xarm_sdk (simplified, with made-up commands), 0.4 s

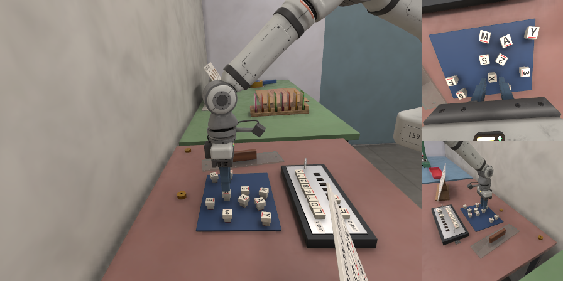R 708 -126 58, 0 0 -100, 45 90 0, 28. Base. Camera 894 394 397, -27 -89 -37, -94 32 -9
arm.set_servo_cartesian([708.4, -126.1, 58.5, 179.9, -0.2, 153.6])
arm.set_gripper_position(218)
base.move(0.0, 0.0, 0.0)

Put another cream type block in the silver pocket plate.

arm.set_servo_cartesian([709.3, -126.1, 48.8, 179.9, -0.2, 153.6])
base.move(-0.1, 0.0, 0.0)
